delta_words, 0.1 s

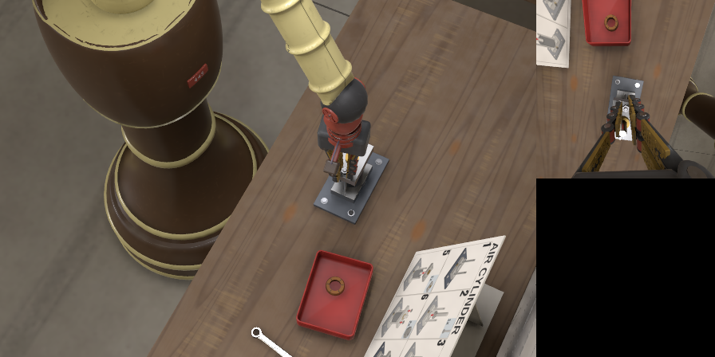R 28 1626 793, 0 100 0, -96 0 28, 12. Camera 1767, -7 90 43, 100 8 0

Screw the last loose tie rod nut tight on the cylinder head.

R left 3 away 2 cw 29 open 15
